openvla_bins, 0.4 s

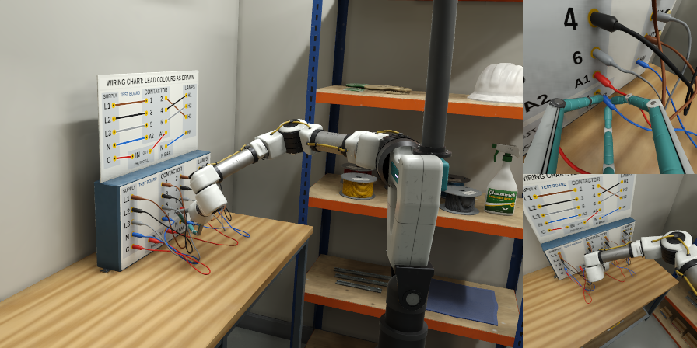R -254 176 1825, -35 32 88, 91 34 23, 15, tips 0 -21 200, 10 3 196, -10 2 196. Base. Camera 1525, 5 -97 -24

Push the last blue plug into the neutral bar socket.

120 126 129 128 127 128 1 128 128 128 128 128 128 128 128 128 128 128 128
